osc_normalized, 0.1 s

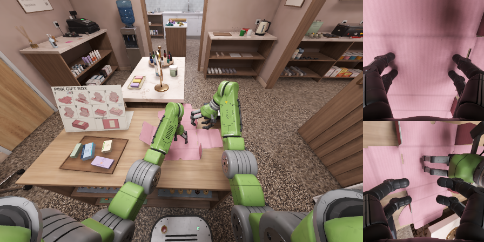R 572 -105 139, 0 45 -89, -1 89 45, 45, tips 18 -31 130, 18 30 131, -18 31 131, -18 -30 131. L 551 24 17, 0 0 -100, 0 100 0, 106, tips 18 61 147, 18 -61 147, -18 -61 146, -18 60 147. Base. Camera 110 -1 662, 69 -1 -73, -2 -100 0

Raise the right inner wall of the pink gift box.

[0.000, 0.038, -0.026, 0.000, 0.000, 0.000, 0.29, 0.000, 0.000, 0.000, 0.000, 0.000, 0.000, 0.000, 0.000, 0.000, 0.000, 0.000, 0.000, 0.000, 0.000, 0.000, 0.000, 0.000, 0.000, -0.77, 0.000, 0.000, 0.000, 0.000, 0.000, 0.000, 0.000, 0.000, 0.000, 0.000, 0.000, 0.000, 0.000, 0.000, 0.000]
